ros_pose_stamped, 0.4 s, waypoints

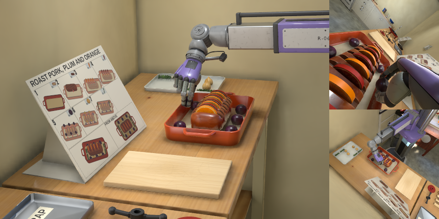R 637 215 78, 13 15 -98, -27 96 11, 32, tips 15 21 122, 24 67 123, 6 69 123, -8 30 68, -18 31 61. Base. Camera -222 1684 648, 51 -79 -33, -84 -54 -2
pose: {position: {x: 0.6369, y: 0.2149, z: 0.0776}, orientation: {x: -0.131, y: 0.987, z: 0.065, w: 0.072}}
gripper: {position: 0.0321}
thumb: {thumb_x: 0.0147, thumb_y: 0.0208, thumb_z: 0.1225}
index: {index_x: 0.0236, index_y: 0.0672, index_z: 0.1230}
middle: {middle_x: 0.0062, middle_y: 0.0687, middle_z: 0.1233}
ring: {ring_x: -0.0083, ring_y: 0.0297, ring_z: 0.0681}
little: {little_x: -0.0176, little_y: 0.0306, little_z: 0.0610}
base: {forward: 0.0000, left: 0.0000, turn_left: 0.000}

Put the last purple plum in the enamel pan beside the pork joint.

pose: {position: {x: 0.6389, y: 0.2138, z: 0.0697}, orientation: {x: -0.131, y: 0.987, z: 0.065, w: 0.072}}
gripper: {position: 0.0170}
thumb: {thumb_x: 0.0155, thumb_y: 0.0284, thumb_z: 0.1212}
index: {index_x: 0.0229, index_y: 0.0635, index_z: 0.1228}
middle: {middle_x: 0.0061, middle_y: 0.0648, middle_z: 0.1222}
ring: {ring_x: -0.0083, ring_y: 0.0288, ring_z: 0.0682}
little: {little_x: -0.0170, little_y: 0.0307, little_z: 0.0624}
base: {forward: -0.0002, left: 0.0000, turn_left: 0.000}
